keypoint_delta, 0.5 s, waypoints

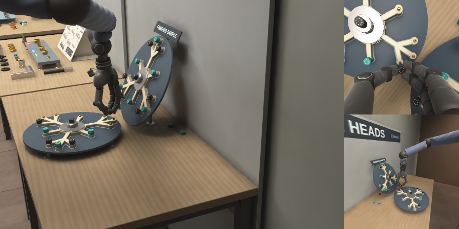R -263 704 1749, 4 100 6, 59 -7 80, 8, tips 0 -20 176, 15 12 178, -15 9 178. Base. Camera 822, -1 39 92, 100 2 0

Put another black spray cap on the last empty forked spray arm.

R501516498504499507493500495t500528487i500478489m500479490 B500500500
